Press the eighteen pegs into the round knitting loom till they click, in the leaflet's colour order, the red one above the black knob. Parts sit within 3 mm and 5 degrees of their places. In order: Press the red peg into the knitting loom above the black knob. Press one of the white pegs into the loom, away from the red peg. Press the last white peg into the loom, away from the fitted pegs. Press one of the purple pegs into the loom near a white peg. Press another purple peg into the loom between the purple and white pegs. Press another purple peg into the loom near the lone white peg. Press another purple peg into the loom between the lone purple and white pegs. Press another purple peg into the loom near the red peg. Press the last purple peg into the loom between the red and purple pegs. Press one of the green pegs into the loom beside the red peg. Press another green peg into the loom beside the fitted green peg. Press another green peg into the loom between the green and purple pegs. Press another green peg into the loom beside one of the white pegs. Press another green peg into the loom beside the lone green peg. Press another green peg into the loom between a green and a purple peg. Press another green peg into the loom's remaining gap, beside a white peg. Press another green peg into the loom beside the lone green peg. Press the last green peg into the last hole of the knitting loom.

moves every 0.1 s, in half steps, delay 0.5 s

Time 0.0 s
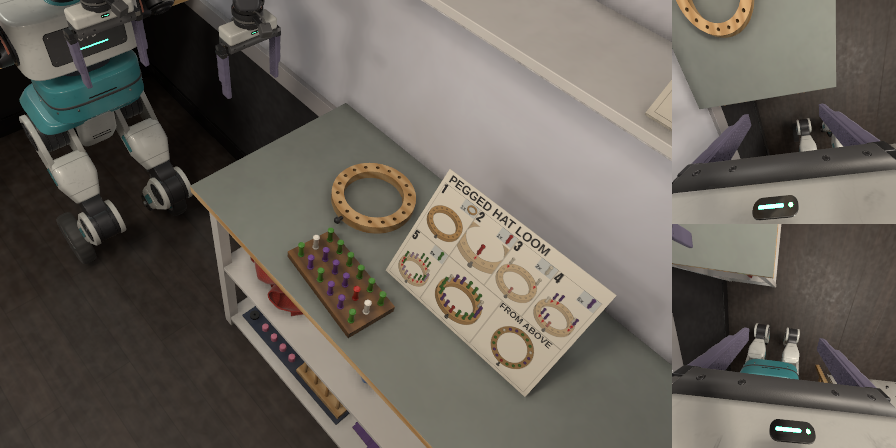C552 R394719520500600500423500436128e321665510 L468734535500600500424500436128e450682607

hold
B501500497
B502500488
B504500476
L498500498 B507500463
R498500498 B509500453
B510499444
L498500498 B511499437
B513499431
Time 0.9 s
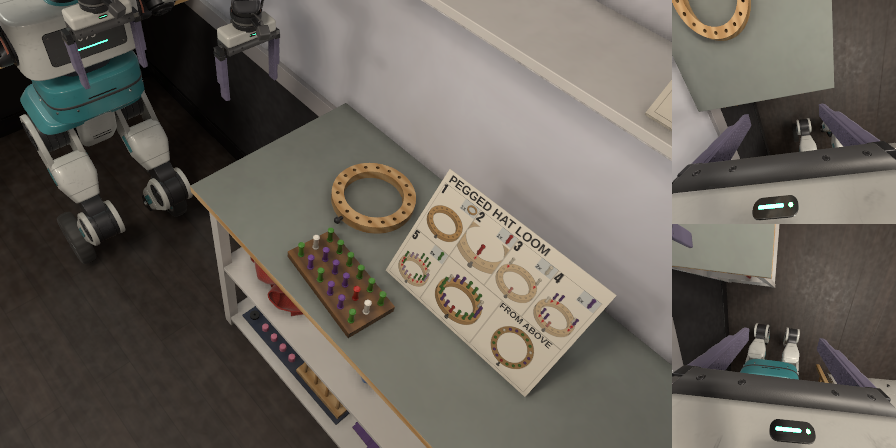C552 R392719518500600500422500438128e320665510 L467734532500600500422500437128e451682605

B514499427
B514499425
R498500500 B513499425
B513499428
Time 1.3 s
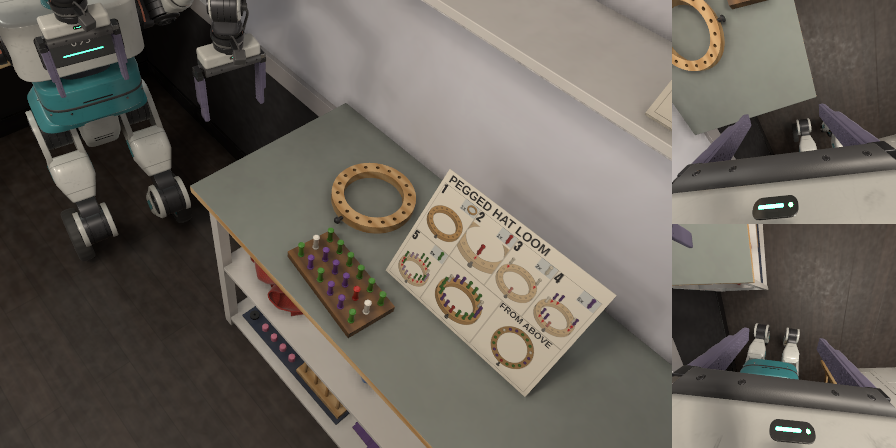C552 R382719507500600500413500451128e310665511 L458734509500600500413500450128e453682586

B512499432
B511500437
B510500445
B509500454
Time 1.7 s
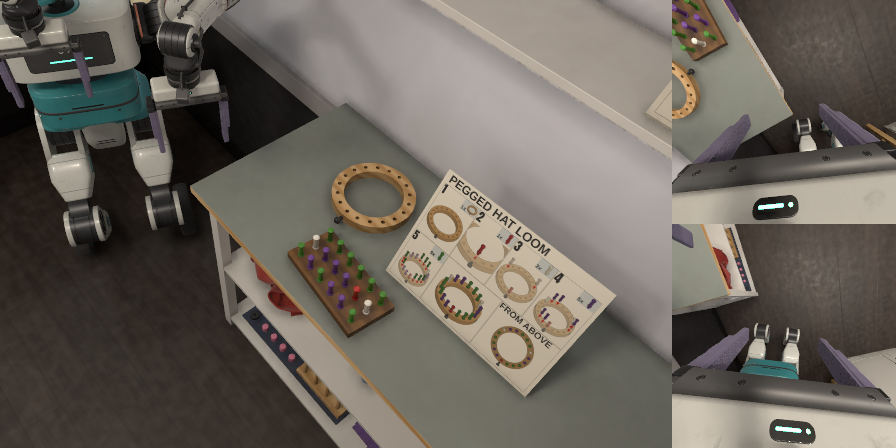C552 R364719495500600500404500472128e295665514 L438734479500600500404500471128e451682555

R502500500 L502500500 B507499465
B504500476
B502500488
R504500500 L504500502 B503500497
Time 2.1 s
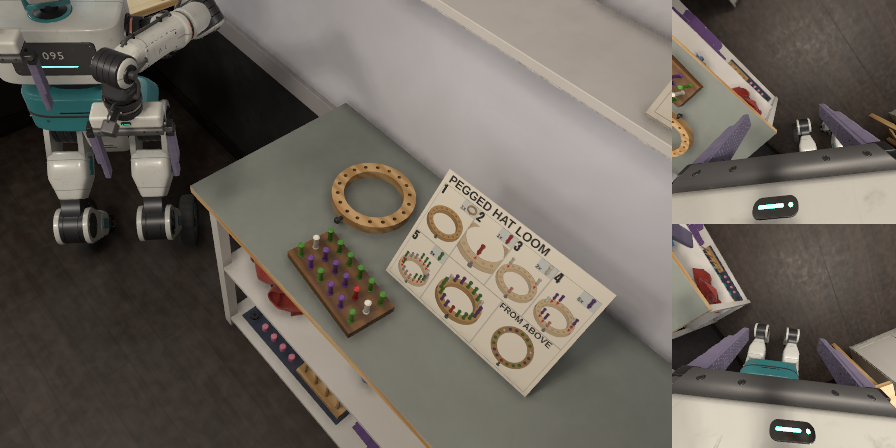C552 R346719487500600500400500492128e282666521 L415734457500600500400500492128e443682528

R502500500 B509500502
B517500504
B526500505
B535500505
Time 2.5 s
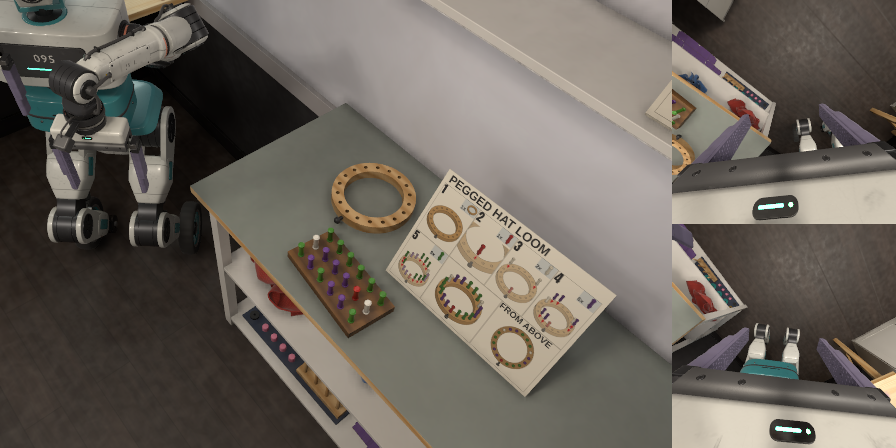C552 R337719485500600500400500502128e276666525 L403734448500600500400500501128e437682514

B543500506
B549500508
B554501509
B559501510
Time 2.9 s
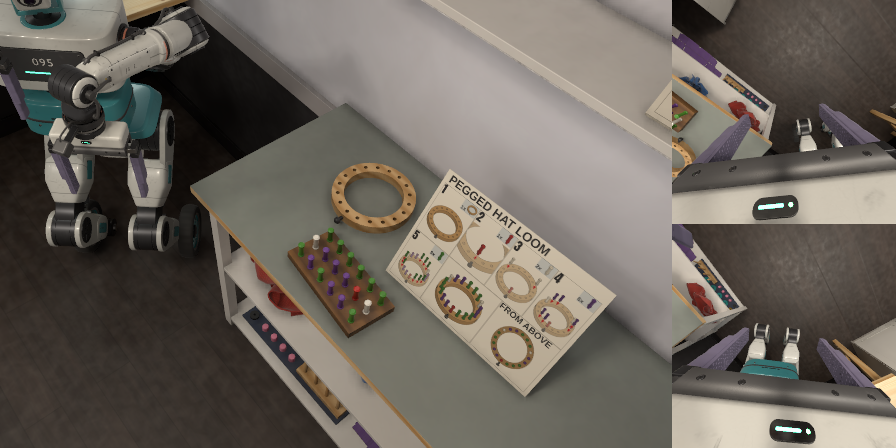C552 R338719480500600500400500501128e276665521 L404734443500600500400500501128e437682510

B563501510
L500500498 B566500511
B567500511
B568501511
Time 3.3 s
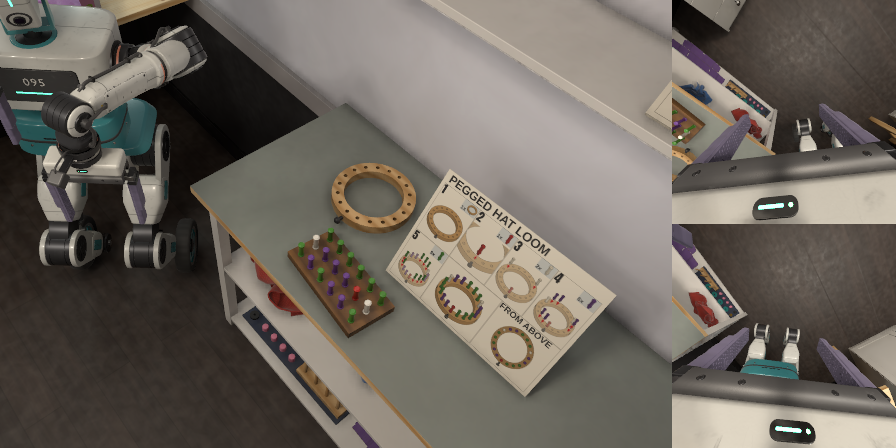C552 R340719460500600500400500499128e277665502 L407734425500600500400500498128e438682494

B567501511
B565501511
B562501510
B558500510
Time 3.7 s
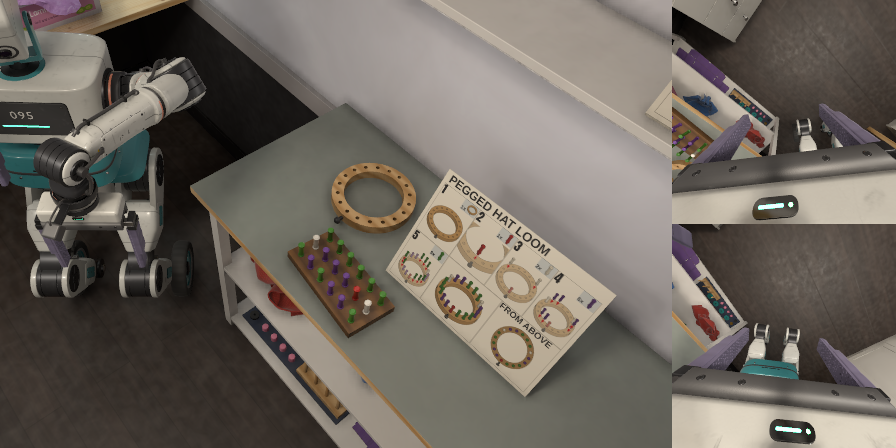C552 R344719431500600500400500495128e279665472 L412734398500600500400500495128e441682469

B553500509
B547500508
B540501506
B533500505
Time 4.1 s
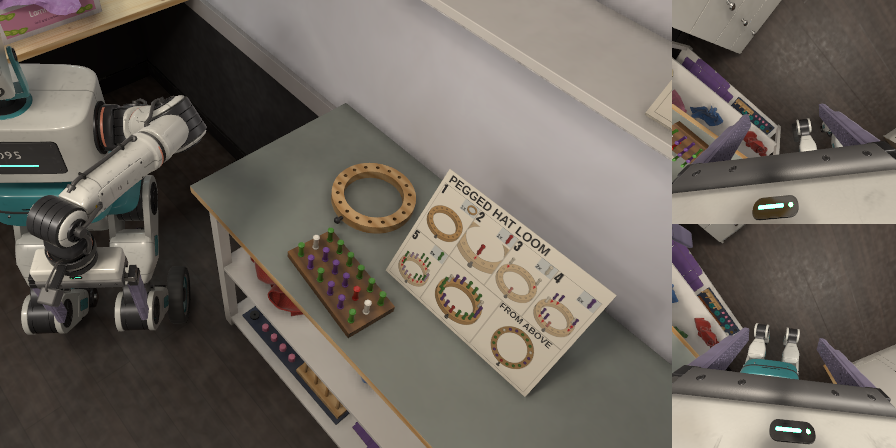C552 R349719401500600500400500492128e283666440 L418734371500600500400500492128e445682442

B525500504
B516500503
B508500502
B503500503
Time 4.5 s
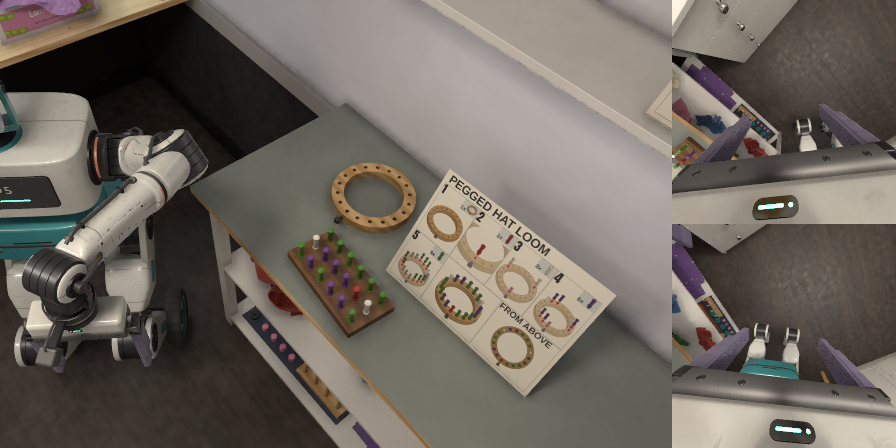C552 R353719378500600500401500489128e287666414 L423734350500600500401500489128e448682421

B502500508
B505500517
B508500526
L502502500 B511500533
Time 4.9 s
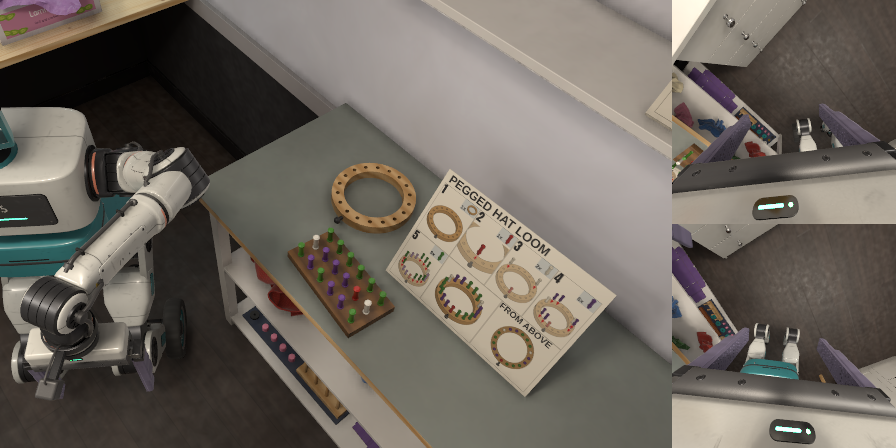C552 R355719369500600500401500488128e289666401 L426734341500600500401500488128e450682411

R502500500 B513501540
L502500500 B515501547
B517501553
B518501559
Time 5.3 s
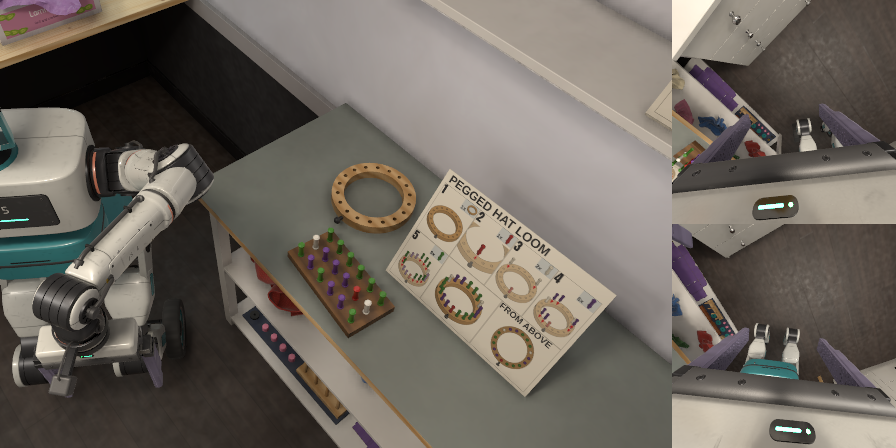C552 R359719368500600500401500485128e291665398 L430734342500600500401500484128e452682412

L500500500 B520501564
R502500500 B521501569
B522501573
B523502576
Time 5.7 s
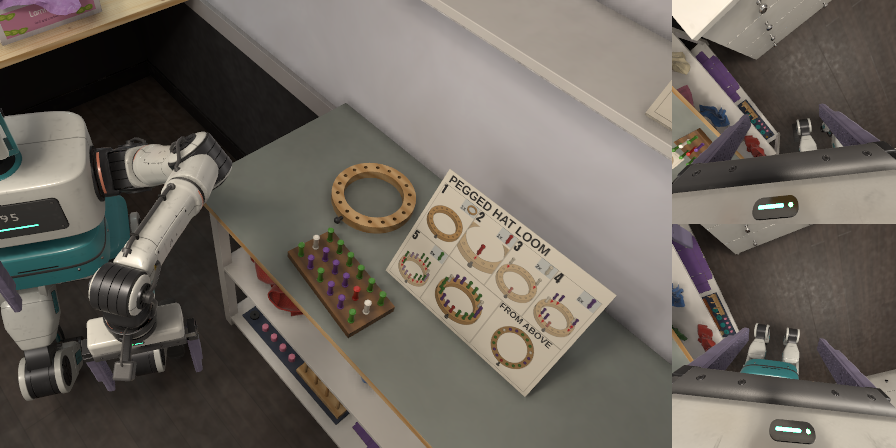C552 R373719364500600500404500472128e300665386 L447734348500600500404500471128e459682419

B524502578
L502500502 B525502580
B525502581
B525502581
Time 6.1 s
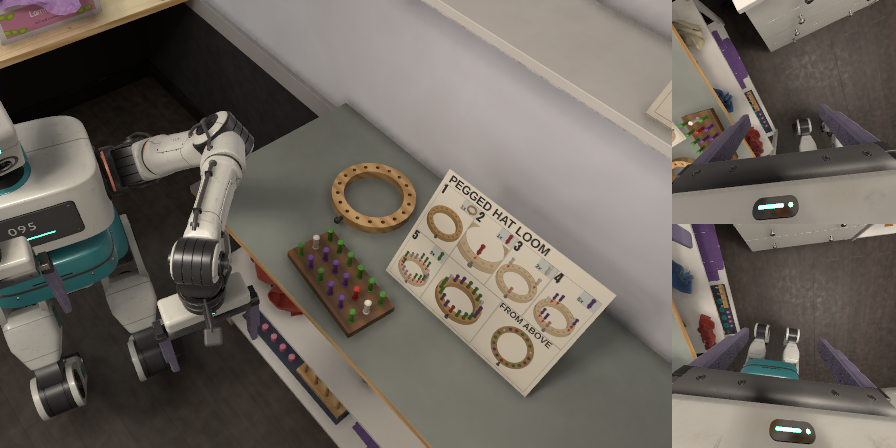C552 R394719361500600500412500453128e318665369 L470734361500600500412500452128e467682433

B524502580
B524502578
B523501575
B522501572
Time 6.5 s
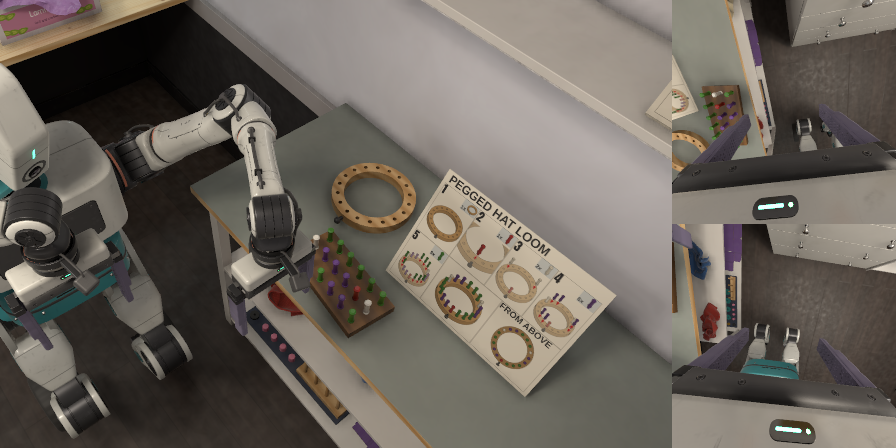C552 R420719364500600500426500433128e344666353 L494734383500600500426500432128e473682451

B521501568
L500500500 B520501564
L500500498 B518501558
B516501552
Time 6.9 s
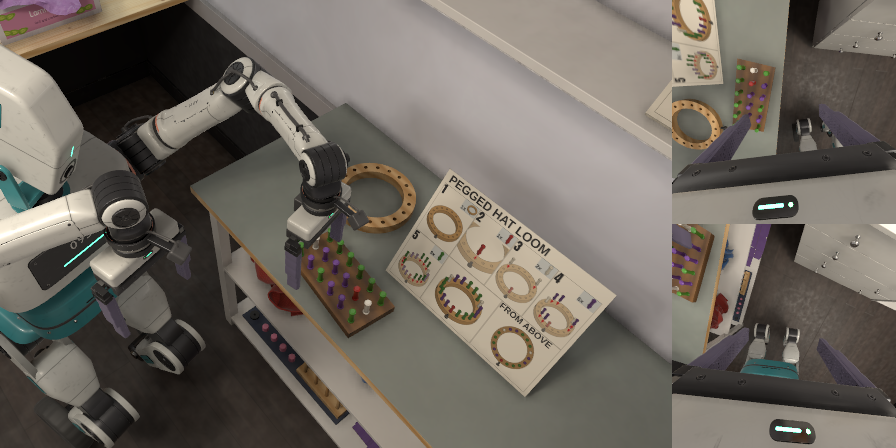C552 R445719374500600500445500417128e374666344 L511734410500600500445500416128e474682472

B514501546
B512501539
B510500531
B507500524
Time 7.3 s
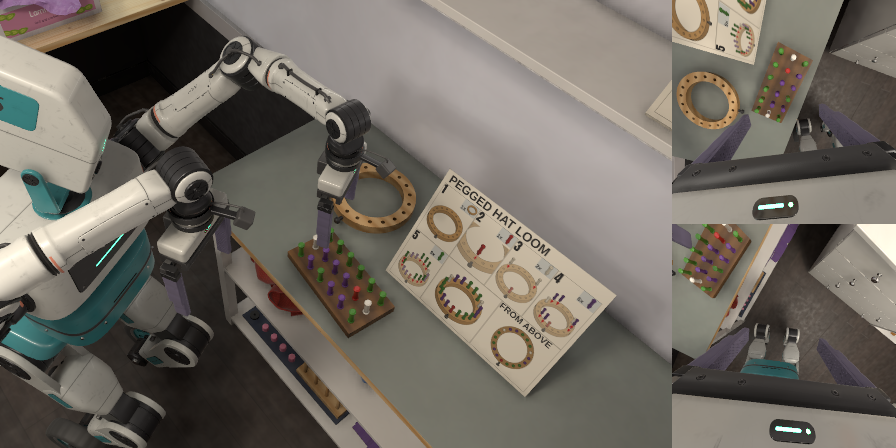C552 R463719386500600500463500407128e401666343 L521734435500600500464500407128e472682488

R498500498 L500500498 B505500516
R498500498 L500500498 B502500508
hold
hold
